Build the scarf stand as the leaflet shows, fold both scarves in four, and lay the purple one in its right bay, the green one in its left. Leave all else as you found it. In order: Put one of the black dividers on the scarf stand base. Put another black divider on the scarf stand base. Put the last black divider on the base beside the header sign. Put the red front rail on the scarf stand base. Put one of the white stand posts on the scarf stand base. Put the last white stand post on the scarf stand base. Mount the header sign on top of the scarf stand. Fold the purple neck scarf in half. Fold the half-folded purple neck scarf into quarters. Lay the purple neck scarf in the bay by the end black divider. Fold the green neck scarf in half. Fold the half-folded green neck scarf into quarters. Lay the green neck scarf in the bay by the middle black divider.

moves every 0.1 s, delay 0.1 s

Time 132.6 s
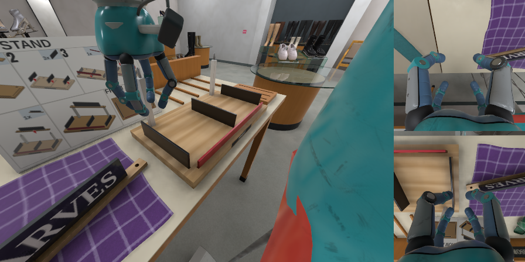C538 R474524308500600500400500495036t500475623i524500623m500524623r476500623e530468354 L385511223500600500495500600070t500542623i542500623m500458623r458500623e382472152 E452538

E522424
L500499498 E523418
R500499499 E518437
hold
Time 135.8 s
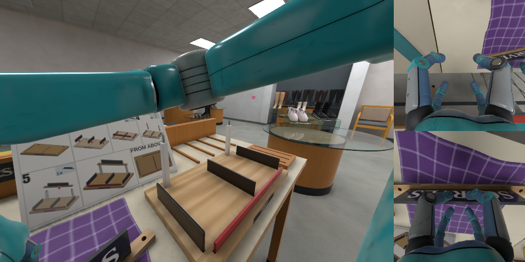C516 R445554271500600499402500483036t500475623i524500623m500524623r476500623e497492320 L385518232500600500506500600070t500542623i542500623m500458623r458500623e374479162 E458516

R501509499
hold
hold
hold
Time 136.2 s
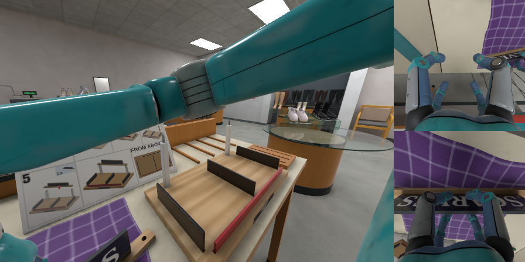C516 R445561270500600499401500484036t500475623i524500623m500524623r476500623e498495319 L385518232500600500506500600070t500542623i542500623m500458623r458500623e374479162 E458516

R500499500t500505500i495500500m500495500r505500500
hold
Rt500505500m500495500r505500500
Rt500505500i495500500m500495500r505500500
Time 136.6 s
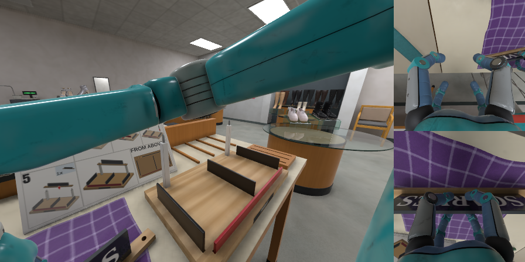C516 R445561271500600499401500484032t500477623i523500623m500523623r478500623e498495319 L385518232500600500506500600070t500542623i542500623m500458623r458500623e374479162 E458516

Rt500505500i495500500m500495500r505500500
Rt500505500i495500500m500495500r505500500
Rt500505500i495500500m500494500r506500500
Rt500505500i495500500m500494500r506500500
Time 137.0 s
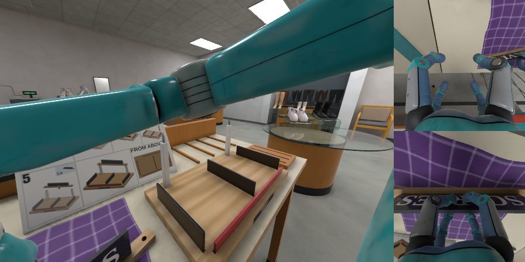C516 R445561271500600499401500484019t500484623i516500623m500517623r483500624e498495319 L385518232500600500506500600070t500542623i542500623m500458623r458500623e374479162 E458516

Rt500505500i495500500m500494500r506500500
Rt500499500i495500500m500499499r501500499
Rt500507496i490500494m500488493r512500493
Rt500520487i473500480m500471479r529500479
